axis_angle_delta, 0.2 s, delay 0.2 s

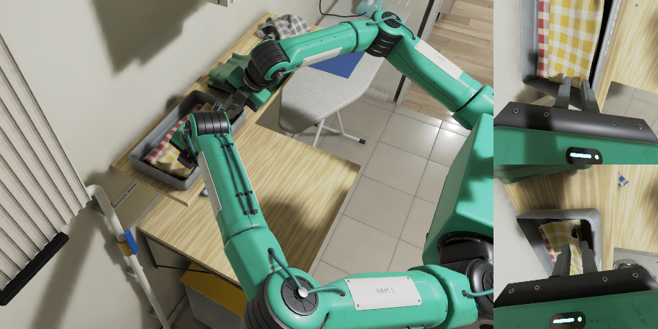R 729 40 370, 48 14 -87, -88 1 -48, 18. L 728 245 369, 47 -14 -87, -88 1 -47, 18. Base. Camera 285 716 1110, 32 -55 -77, -87 -50 -1

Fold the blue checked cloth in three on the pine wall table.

right position: -3.3 -0.1 4.3; rotation: -0.02 -1.00 0.03 3.6
left position: -3.3 -0.1 4.3; rotation: -0.07 -0.96 0.26 4.0
base: 0.0 0.0 0.0
